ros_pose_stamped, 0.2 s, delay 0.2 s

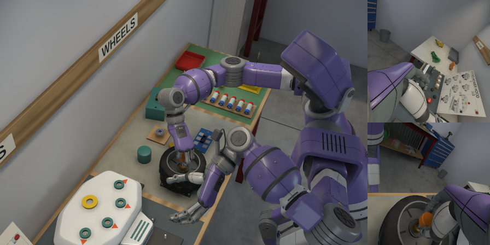R 482 76 990, 0 0 -100, -57 82 0, 26, tips 15 25 124, 24 66 126, 6 66 124, -11 43 55. L 456 441 1249, 86 14 -49, 31 -91 28, 82, tips 15 2 125, 21 -95 126, 4 -96 125, -12 -96 122. Base. Camera 369 1076 2149, 9 -71 -70, -98 -19 7
right_pose: {position: {x: 0.4818, y: 0.0762, z: 0.9897}, orientation: {x: 0.300, y: -0.954, z: 0.000, w: 0.001}}
right_gripper: {position: 0.0257}
right_thumb: {thumb_x: 0.0151, thumb_y: 0.0253, thumb_z: 0.1240}
right_index: {index_x: 0.0238, index_y: 0.0660, index_z: 0.1257}
right_middle: {middle_x: 0.0062, middle_y: 0.0660, middle_z: 0.1245}
right_ring: {ring_x: -0.0107, ring_y: 0.0430, ring_z: 0.0555}
left_pose: {position: {x: 0.4563, y: 0.4406, z: 1.2493}, orientation: {x: 0.839, y: 0.207, z: 0.501, w: 0.041}}
left_gripper: {position: 0.0819}
left_thumb: {thumb_x: 0.0153, thumb_y: 0.0016, thumb_z: 0.1245}
left_index: {index_x: 0.0210, index_y: -0.0950, index_z: 0.1256}
left_middle: {middle_x: 0.0040, middle_y: -0.0956, middle_z: 0.1253}
left_ring: {ring_x: -0.0125, ring_y: -0.0960, ring_z: 0.1216}
base: {forward: 0.0000, left: 0.0000, turn_left: 0.000}

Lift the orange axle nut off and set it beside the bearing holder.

right_pose: {position: {x: 0.4848, y: 0.0498, z: 1.0197}, orientation: {x: 0.236, y: -0.972, z: 0.000, w: 0.001}}
right_gripper: {position: 0.0109}
right_thumb: {thumb_x: 0.0167, thumb_y: 0.0448, thumb_z: 0.1186}
right_index: {index_x: 0.0220, index_y: 0.0546, index_z: 0.1225}
right_middle: {middle_x: 0.0061, middle_y: 0.0578, middle_z: 0.1211}
right_ring: {ring_x: -0.0107, ring_y: 0.0430, ring_z: 0.0554}
left_pose: {position: {x: 0.4565, y: 0.4403, z: 1.2487}, orientation: {x: 0.839, y: 0.207, z: 0.501, w: 0.041}}
left_gripper: {position: 0.0519}
left_thumb: {thumb_x: 0.0157, thumb_y: -0.0223, thumb_z: 0.1229}
left_index: {index_x: 0.0210, index_y: -0.0796, index_z: 0.1251}
left_middle: {middle_x: 0.0040, middle_y: -0.0840, middle_z: 0.1248}
left_ring: {ring_x: -0.0125, ring_y: -0.0840, ring_z: 0.1216}
base: {forward: 0.0001, left: 0.0000, turn_left: 0.000}
